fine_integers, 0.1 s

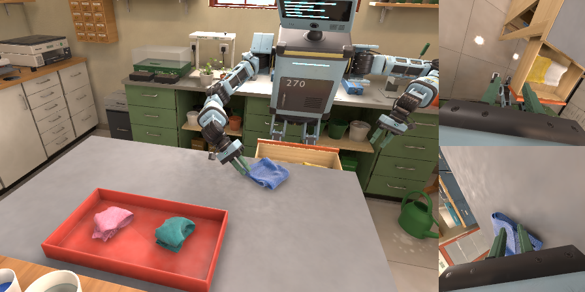R 643 -226 843, 19 71 -67, -17 -65 -74, 24. L 335 339 884, 13 -35 -93, 16 -92 36, 46. Base. Camera 1543 -146 1476, -85 -18 -50, -22 98 2
64301,-22620,84301,-22955,2964,-1357,2353,33463,33851,88430,27620,2492,1360,4580,0,0,0

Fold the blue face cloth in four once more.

64279,-22546,84138,-22990,2923,-1352,2353,33492,33856,88416,27622,2491,1350,4580,-2,-12,0
